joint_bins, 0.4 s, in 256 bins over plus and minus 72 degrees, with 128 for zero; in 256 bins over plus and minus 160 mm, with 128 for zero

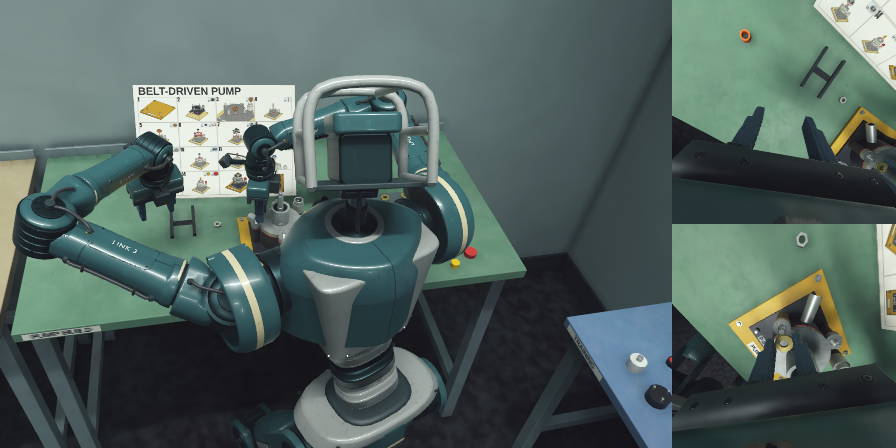R joints 102 18 -101 101 -80 81 26, 412 -15 113, 0 0 -100, 81 -58 0, 24. L joints 122 47 -119 110 -85 71 59, 481 213 163, 26 0 -97, 0 -100 0, 54. Torso joints 350. Base. Camera -550 465 1082, 59 -44 -68, -54 -84 7

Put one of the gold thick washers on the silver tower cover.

127 127 128 126 127 127 127 33 128 128 128 128 128 128 128 125 128 128 128 128
